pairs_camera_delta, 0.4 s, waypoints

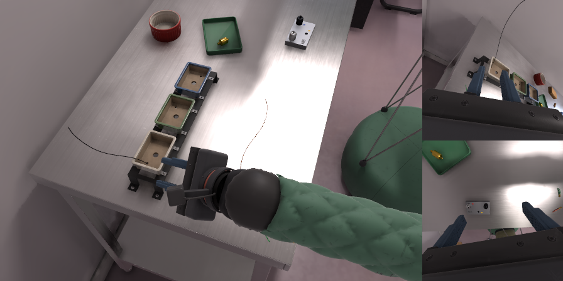R 205 -481 949, 3 56 83, 18 -82 55, 110. L -80 59 675, -69 -12 71, 22 -97 5, 31. Camera 720, -2 -56 -83

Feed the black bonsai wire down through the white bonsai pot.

done
